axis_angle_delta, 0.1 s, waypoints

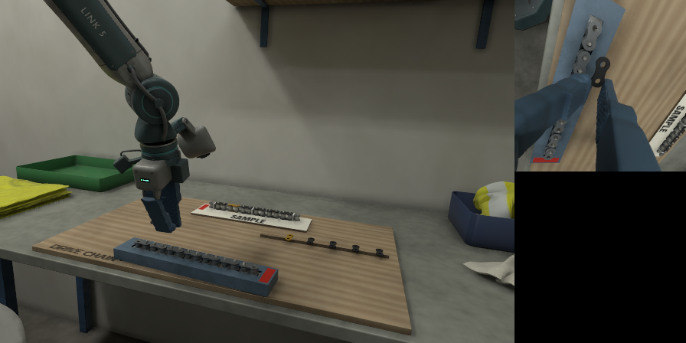R 367 -235 90, 25 -3 -97, 96 -10 25, 13. Base. Camera -247 -481 345, 97 13 -22, 14 -99 5

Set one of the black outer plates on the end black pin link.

position: -1.2 1.3 -1.7; rotation: 0.00 0.00 -1.00 5.7; gripper: 1.0
base: 0.0 0.1 0.0
